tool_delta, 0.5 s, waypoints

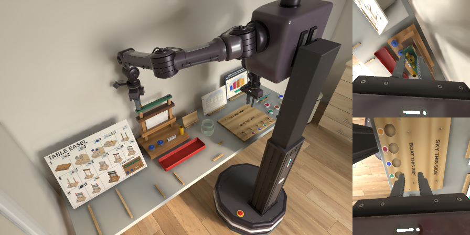R 401 865 1078, 1 100 1, -57 0 82, 28. L -253 730 942, 0 100 0, 0 0 100, 24. Base. Camera 1797, -4 66 75, 100 7 0

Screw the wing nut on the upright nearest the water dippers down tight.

R500500500500500500500 L500500500500500500493 B500500500
